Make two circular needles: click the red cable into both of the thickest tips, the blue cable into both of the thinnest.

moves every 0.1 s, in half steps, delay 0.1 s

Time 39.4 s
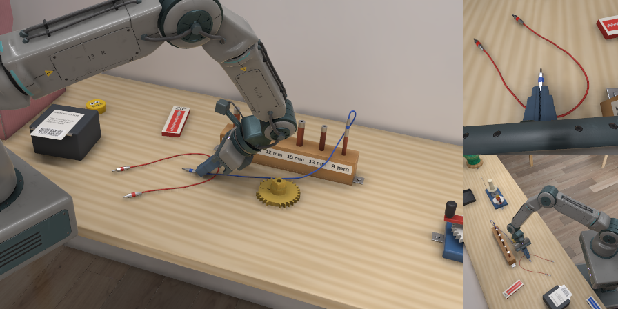C534 R486687508432570519527500596001e485577461

R499474502500498497500
R499442502498494493500
R502422501494486482500
R502424501493476471500
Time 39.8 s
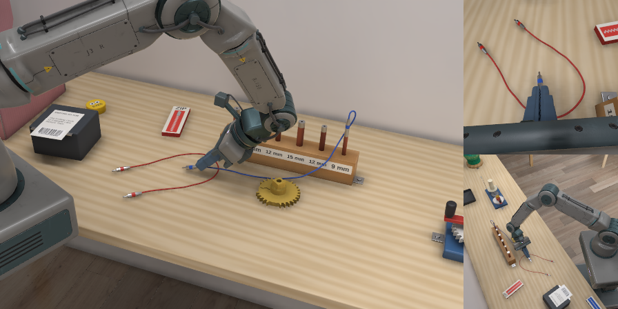C534 R486682508433572517525500597001e483571461

R503426503494470464500
R504426501495466459500
R506426502498466456500
R509428505501466456500
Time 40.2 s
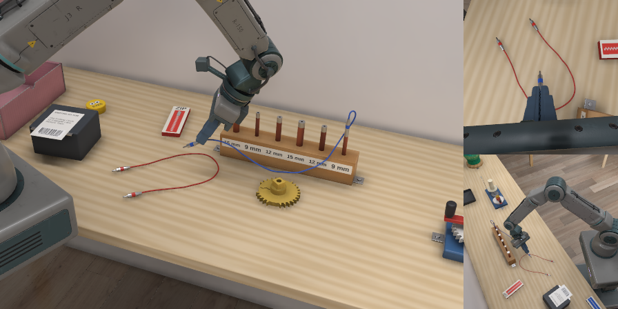C534 R487665508452588502504500600001e469550466

R512428505502464457500
R516428506505464457500
R519430508510466458500
R523432510511466459500
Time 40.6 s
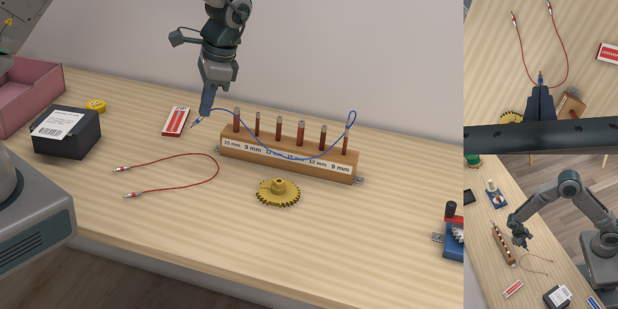C534 R489652509480598496480500598001e452533465

R530438515514466459500
R537442518518466460500
R546452523520464462500
R556464530521466463500
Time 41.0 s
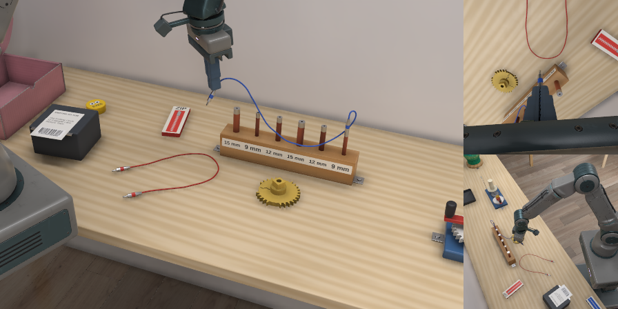C534 R496636513514599508453500588001e439523459

R562482535524466465500
R565496535527466468500
R564510533528468471500
R556522530526470475500
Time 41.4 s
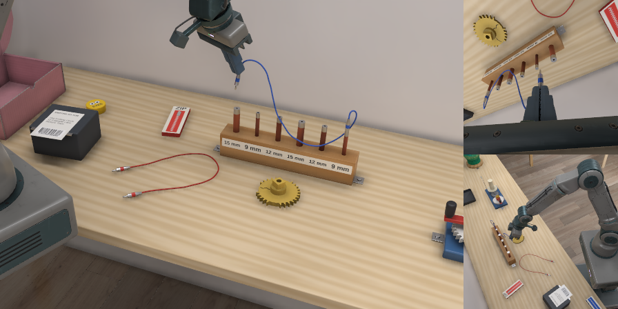C534 R506631519532590528434500575000e440522454

R539538523523476480500
R526552512520482486500
R512560508513488490500
R507554504
